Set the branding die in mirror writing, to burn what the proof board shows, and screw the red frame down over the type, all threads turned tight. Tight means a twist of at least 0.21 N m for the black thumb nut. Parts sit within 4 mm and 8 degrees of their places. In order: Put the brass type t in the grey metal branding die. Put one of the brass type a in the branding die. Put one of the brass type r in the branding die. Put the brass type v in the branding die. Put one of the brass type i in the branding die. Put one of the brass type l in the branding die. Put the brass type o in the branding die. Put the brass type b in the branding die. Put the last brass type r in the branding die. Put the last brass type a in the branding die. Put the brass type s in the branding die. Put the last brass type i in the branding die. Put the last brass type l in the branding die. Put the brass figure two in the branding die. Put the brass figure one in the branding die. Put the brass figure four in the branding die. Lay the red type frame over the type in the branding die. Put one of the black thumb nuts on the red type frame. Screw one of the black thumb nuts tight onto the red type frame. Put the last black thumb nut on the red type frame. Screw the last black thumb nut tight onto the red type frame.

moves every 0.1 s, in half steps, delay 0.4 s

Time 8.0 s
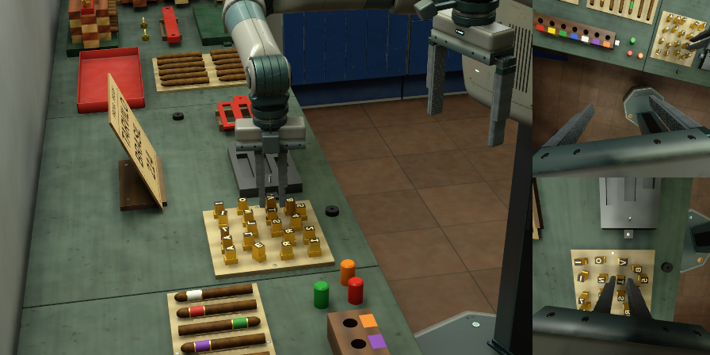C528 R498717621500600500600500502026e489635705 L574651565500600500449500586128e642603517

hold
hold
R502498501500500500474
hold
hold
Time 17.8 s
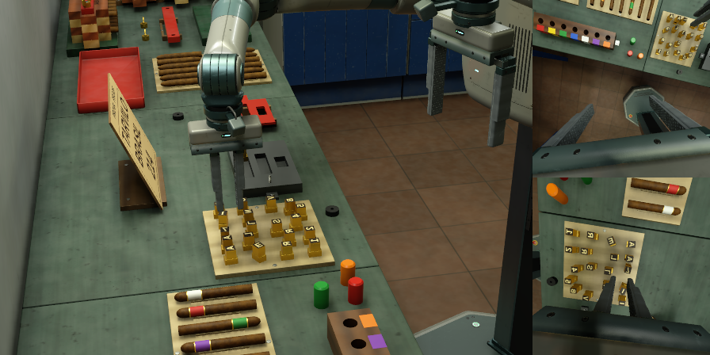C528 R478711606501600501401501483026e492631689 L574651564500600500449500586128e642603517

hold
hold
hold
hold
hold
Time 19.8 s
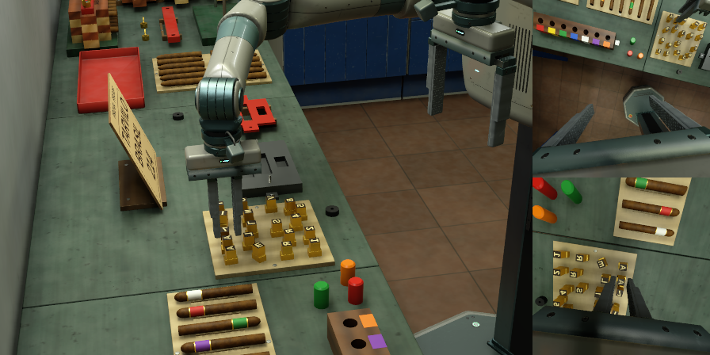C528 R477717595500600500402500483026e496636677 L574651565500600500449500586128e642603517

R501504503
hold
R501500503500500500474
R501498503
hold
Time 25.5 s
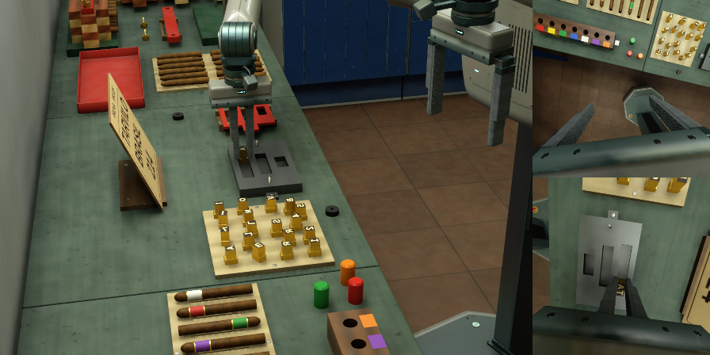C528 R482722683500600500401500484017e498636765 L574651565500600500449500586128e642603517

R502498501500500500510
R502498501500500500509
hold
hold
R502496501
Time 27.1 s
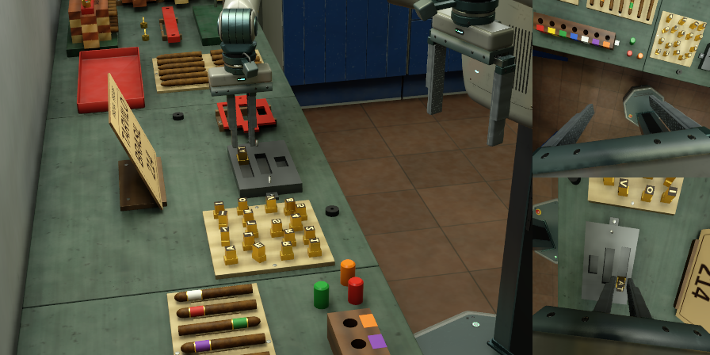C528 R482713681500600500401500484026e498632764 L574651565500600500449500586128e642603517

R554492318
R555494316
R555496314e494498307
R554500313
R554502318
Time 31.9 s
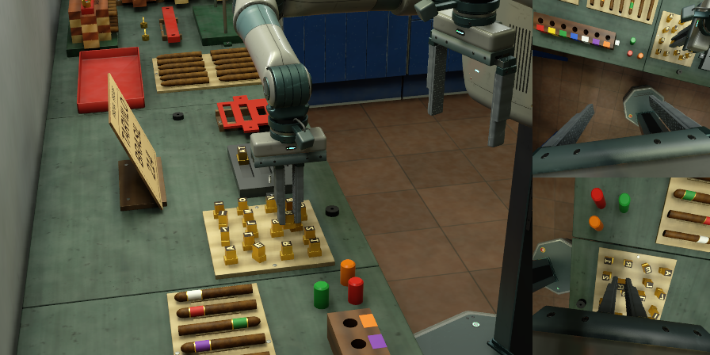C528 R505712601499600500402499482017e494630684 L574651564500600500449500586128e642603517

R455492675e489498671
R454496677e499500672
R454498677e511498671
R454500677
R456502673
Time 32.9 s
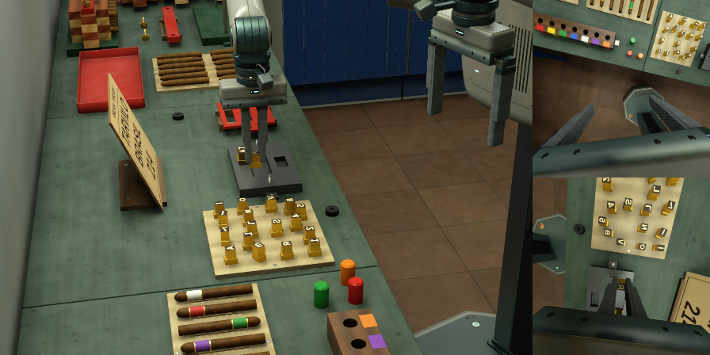C528 R488709657500600499401500483017e491628742 L574651565500600500449500586128e642603517

R497534519
R501534507
R501528503
R502518501
hold
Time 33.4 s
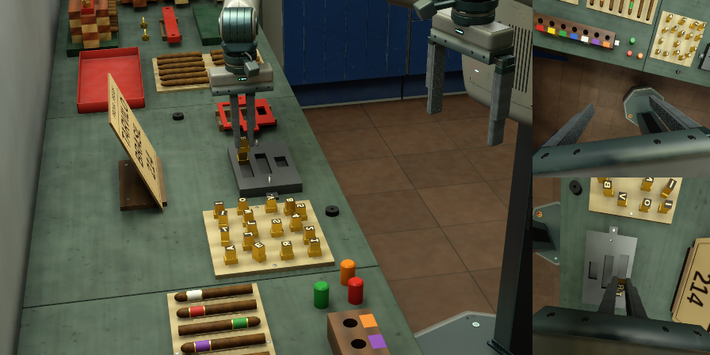C528 R483712678500600500401500483017e496632761 L574651565500600500449500586128e642603517

hold
hold
hold
hold
hold
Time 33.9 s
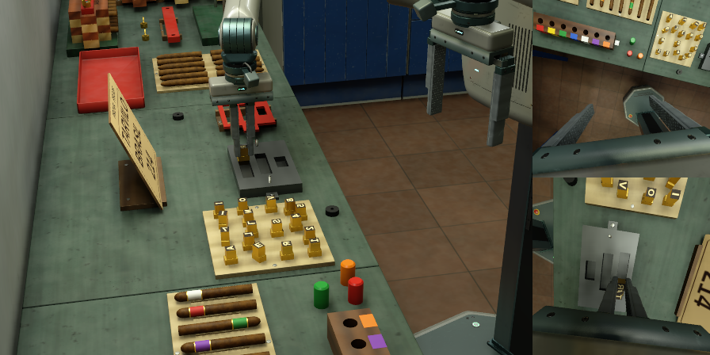C528 R482718679500600500401500483017e496633761 L574651565500600500449500586128e642603517

R503498499
R504498497
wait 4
R501502503
R502506505
R501510507
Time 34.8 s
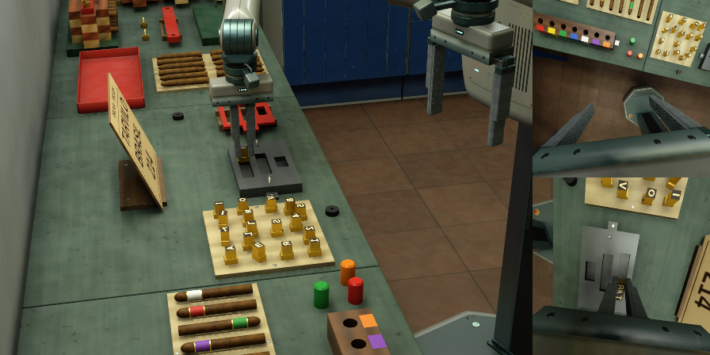C528 R483718678500600500401500483017e496634761 L574651565500600500449500586128e642603517

R500510504
R501510503
R502508501
R504508502
R502510501
R501508503
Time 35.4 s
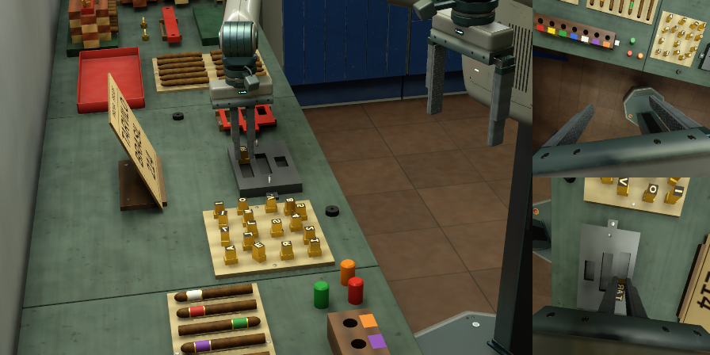C528 R482720679500600500401500483017e496634761 L574651565500600500449500586128e642603517

R501508503
hold
hold
hold
R502498501500500500510
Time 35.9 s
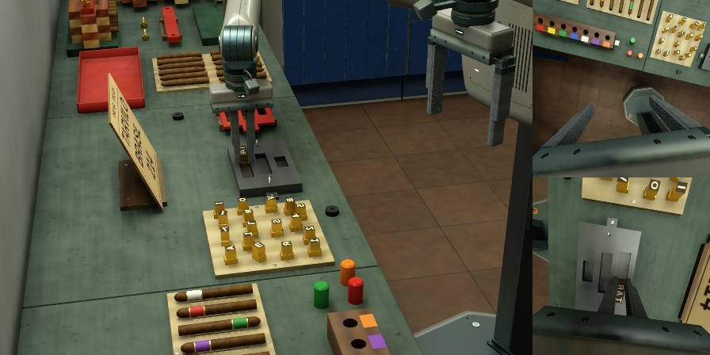C528 R482722679500600500401500483017e496635761 L574651565500600500449500586128e642603517

R502498501500500500509
hold
hold
R502496501
R502482501
R502466501
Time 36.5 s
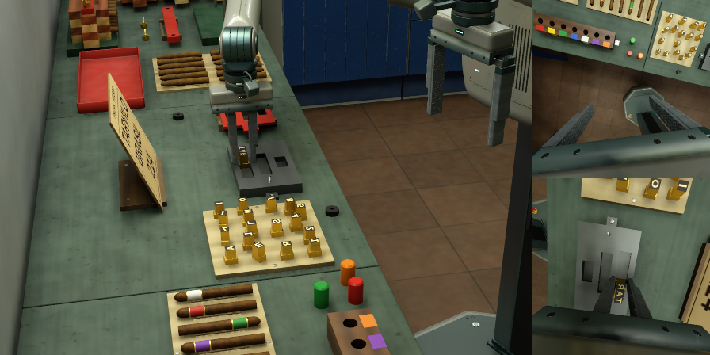C528 R482723679500600500401500483026e496636761 L574651565500600500449500586128e642603517

R502454501
R505448498
R506452489
R510460473
R517470446e481478447
R525478418
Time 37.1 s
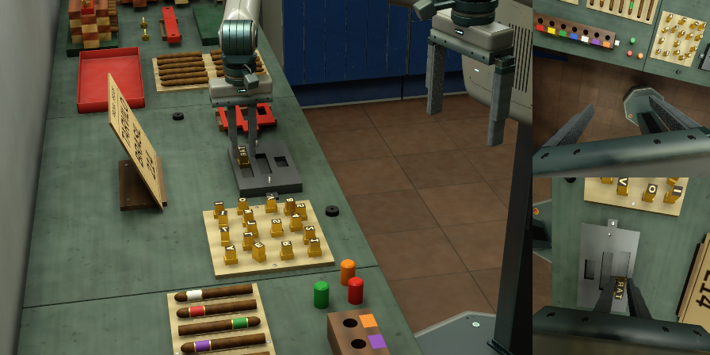C528 R482718679500600500401500483026e496634762 L574651565500600500449500586128e642603517

R534484385
R542488361
R548492346e465490343
R549498343e473490341
R546502354
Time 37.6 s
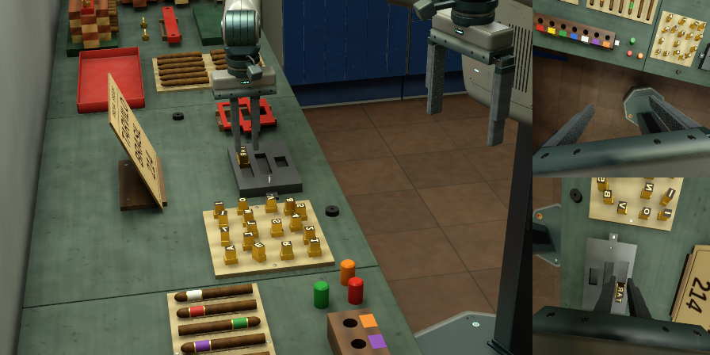C528 R485712671500600500401500483026e494630756 L574651565500600500449500586128e642603517

R541506372
R531512403
R522518433
R513520464
R507520483
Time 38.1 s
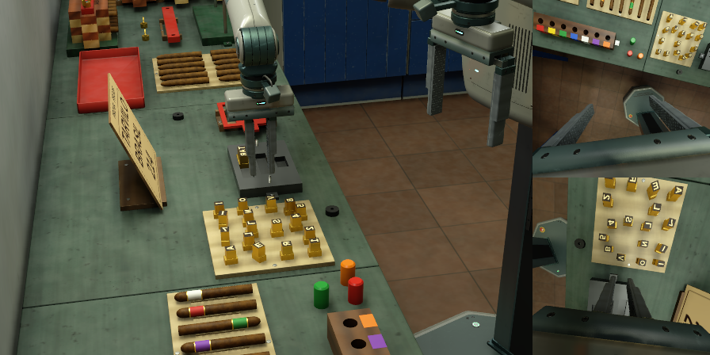C528 R493711642500600501401500483026e488628728 L574651565500600500449500586128e641603517

hold
R502508501
hold
R501500503
hold
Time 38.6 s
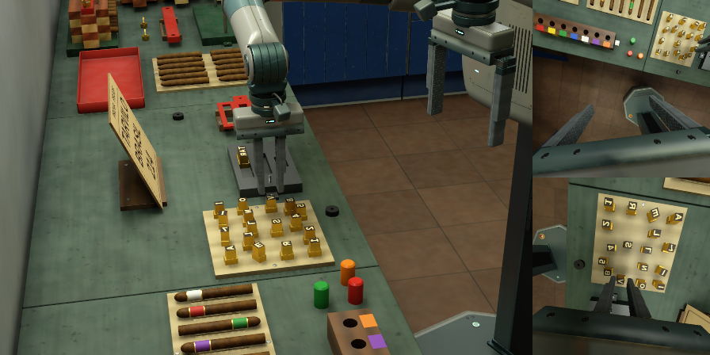C528 R497715630500600500401500483026e488630714 L574651565500600500449500586128e642603517

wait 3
R501498503
hold
hold
R501510503
R501522503500498500500
R501534503
R501534503
R501530503
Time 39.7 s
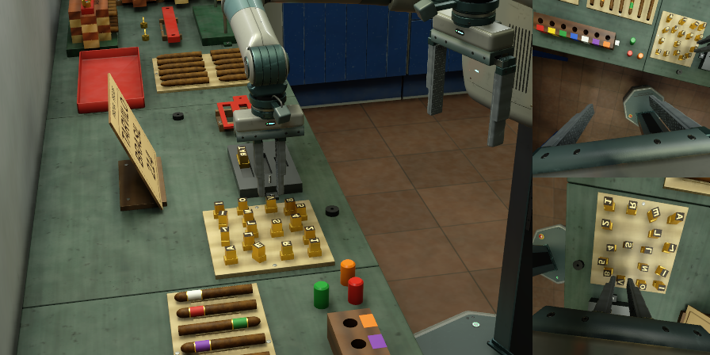C528 R497715631500600500401500483026e488631714 L574651565500600500449500586128e642603517

R501520503
R501512503
hold
hold
R501500503500500500474
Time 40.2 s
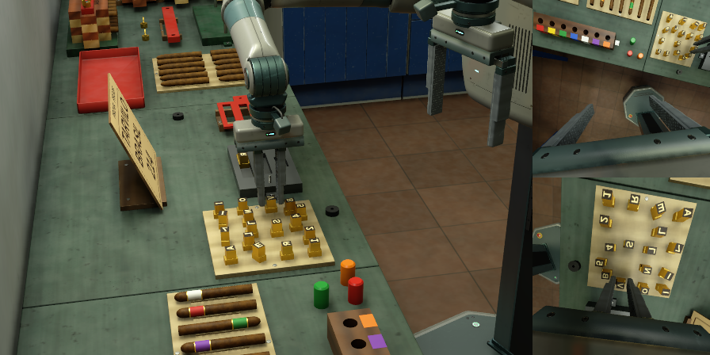C528 R497721631500600500402500482026e488634713 L574651565500600500449500586128e642603517

hold
hold
hold
hold
hold
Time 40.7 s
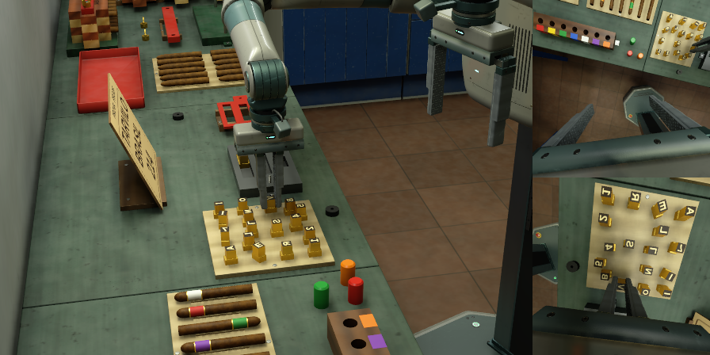C528 R497723631500600500402500482017e488635713 L574651565500600500449500586128e642603517

R504482502
R504464502
R502446501
R501438503
R499442511
R496454525
R487466550e502478548
R478476576
R469484606500502500500
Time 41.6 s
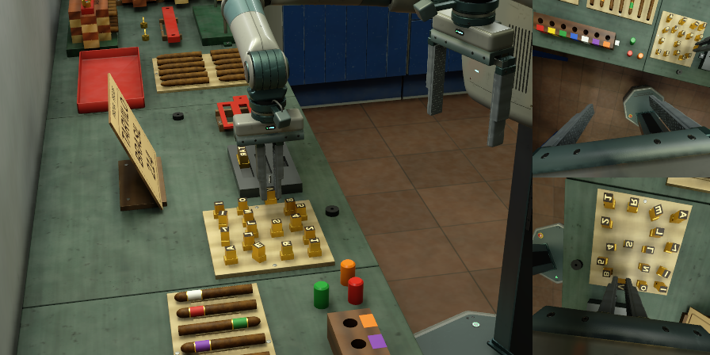C528 R497716631500600500402500482017e488632714 L574651565500600500449500586128e642603517

R464488628
R460492640
R460496644e525506636
R464502632e528506621
R469508617e529508604
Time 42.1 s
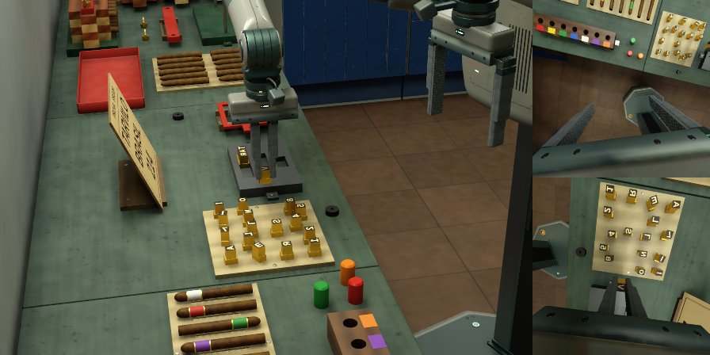C528 R494710641500600500402500482017e488628725 L574651564500600500449500586128e642603517

R478514588
R483520561
R490528536
R498534517
R501534507
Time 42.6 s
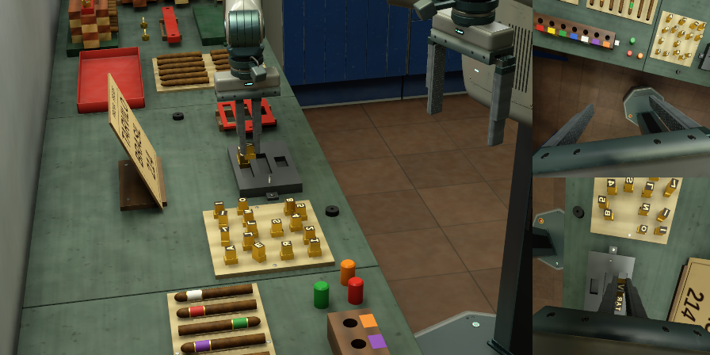C528 R486710667500600500401500483017e493629751 L574651565500600500449500586128e642603517

R502530501
R502518501
hold
hold
hold
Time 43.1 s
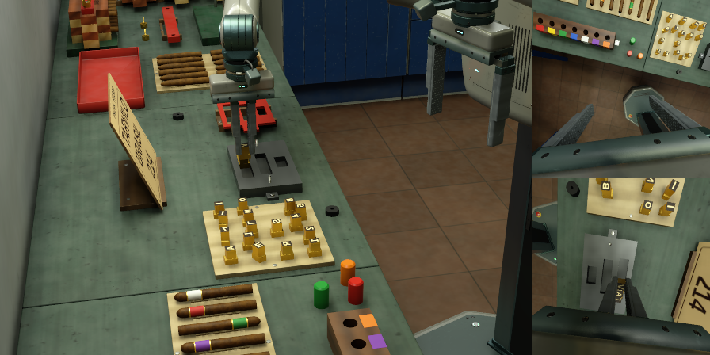C528 R483715675500600500401500483017e495632757 L574651565500600500449500586128e642603517

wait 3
R503498499
hold
hold
R502502501
R500506504500502500500
R500510504
R500510504
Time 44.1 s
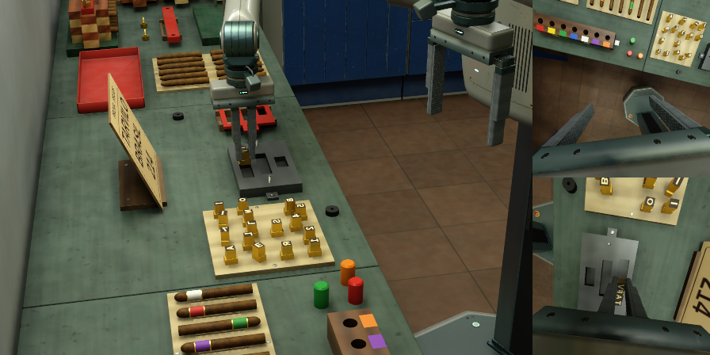C528 R483718674500600500401500483017e495633757 L574651565500600500449500586128e642603517

R501510503
R504510502
R504510502
R504510502
R501508503
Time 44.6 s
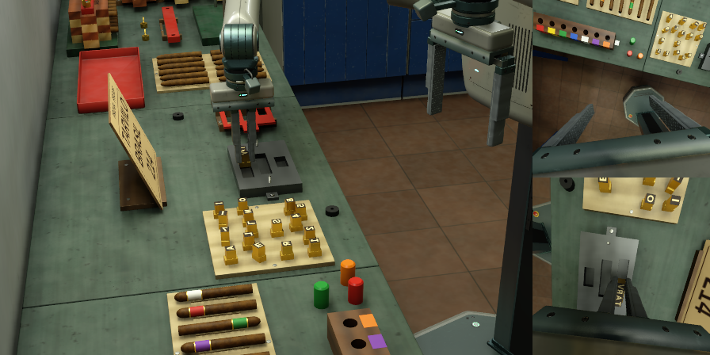C528 R483720675500600500401500484017e495634757 L574651565500600500449500586128e642603517

R501506503
hold
hold
hold
R502500501500500500510
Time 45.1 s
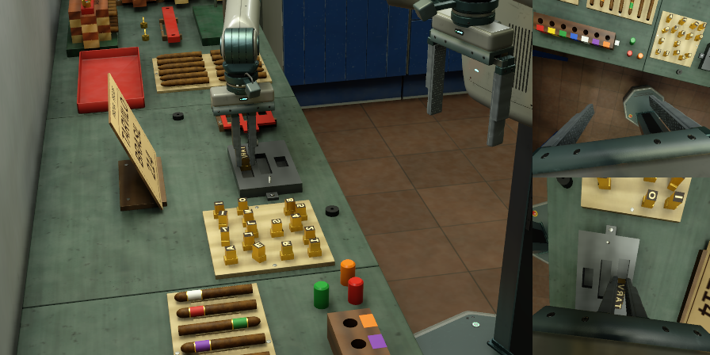C528 R483722675500600500401500484017e495635757 L574651565500600500449500586128e642603517

R502500501500500500509
R502496501
R502482501
R502466501
R502454501
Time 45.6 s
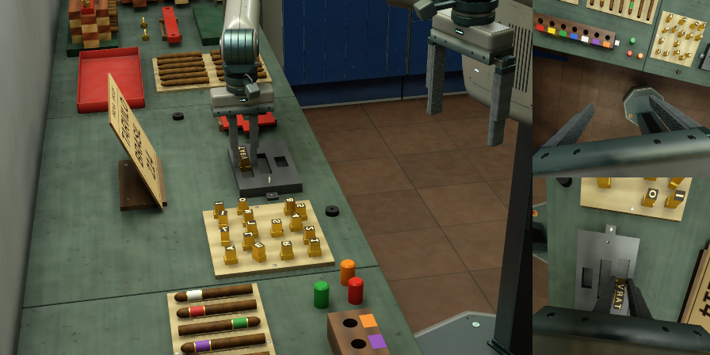C528 R483723675500600500401500484027e495636758 L574651565500600500449500586128e642603517

R503450499
R501452489e498474492
R496460473
R491470445
R481478417
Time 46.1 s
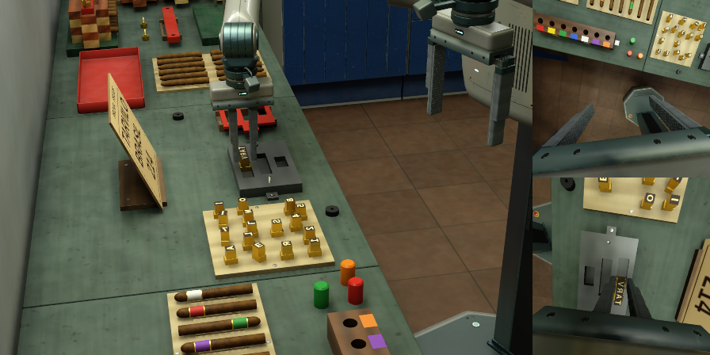C528 R483718675500600500401500484026e495634758 L574651565500600500449500586128e642603517

R472484386
R468488361500498500500
R464492345499498502500e472496340
R464496341e481498340
R468500352
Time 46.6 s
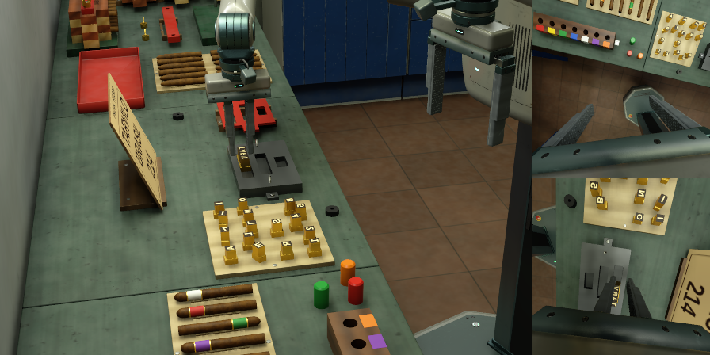C528 R481712667501600500401501484026e493630752 L574651565500600500449500586128e642602517

R473506372
R479512403
R485518433
R490520463
R495520484
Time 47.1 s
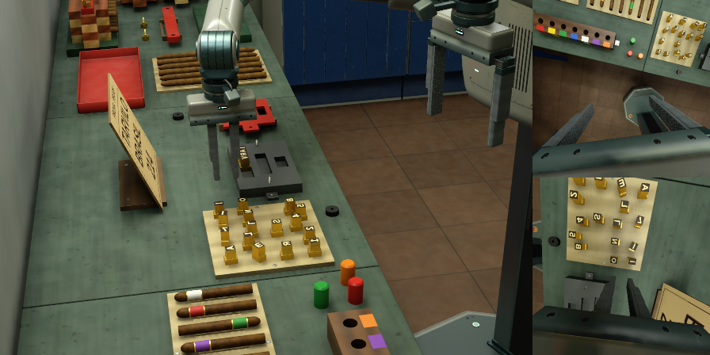C528 R474711637501600501401501483026e488630723 L574651565500600500449500586128e642603517

R500516496
hold
hold
hold
R501498503
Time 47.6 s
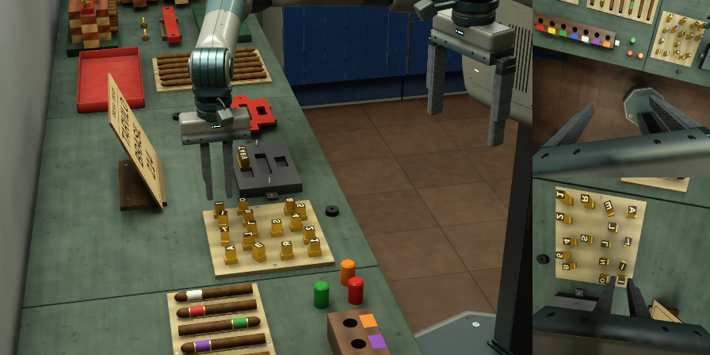C528 R472714626500600500401500483026e488632709 L574651565500600500449500586128e642602517

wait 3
R501498503
hold
hold
R501510503500498500500
R501522503500496500500
R501532503
R501534503
